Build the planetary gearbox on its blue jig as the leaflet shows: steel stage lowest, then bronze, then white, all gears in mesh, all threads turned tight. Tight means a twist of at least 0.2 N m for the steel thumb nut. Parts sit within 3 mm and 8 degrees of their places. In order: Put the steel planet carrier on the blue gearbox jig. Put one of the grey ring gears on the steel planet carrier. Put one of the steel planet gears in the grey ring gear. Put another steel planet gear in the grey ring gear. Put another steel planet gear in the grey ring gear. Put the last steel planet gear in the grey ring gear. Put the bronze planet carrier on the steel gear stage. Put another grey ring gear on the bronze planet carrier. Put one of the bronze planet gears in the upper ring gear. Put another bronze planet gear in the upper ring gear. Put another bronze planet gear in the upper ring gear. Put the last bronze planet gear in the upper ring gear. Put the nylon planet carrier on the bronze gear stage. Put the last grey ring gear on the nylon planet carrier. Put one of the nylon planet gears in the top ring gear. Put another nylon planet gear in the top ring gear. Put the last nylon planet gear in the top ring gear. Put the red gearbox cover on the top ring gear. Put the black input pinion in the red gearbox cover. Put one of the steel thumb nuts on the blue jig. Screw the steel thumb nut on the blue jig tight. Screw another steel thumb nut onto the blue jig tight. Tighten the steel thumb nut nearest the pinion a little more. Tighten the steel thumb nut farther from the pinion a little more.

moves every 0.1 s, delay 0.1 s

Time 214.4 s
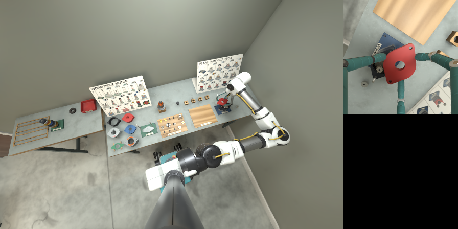C569 R611724361500600501469499595065t500460699i533519699m467520699e637659274

R528506490500503499500
R516510494500502499500
R507509496m519484495
hold
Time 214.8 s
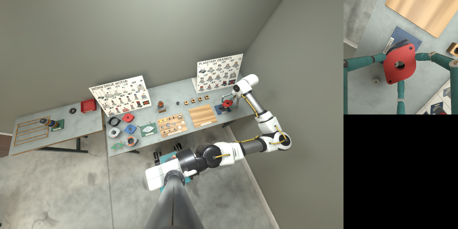C569 R620726358500600500472499596065t500460699i533519699m467520699e638661268

hold
hold
hold
R499501499
R499503499
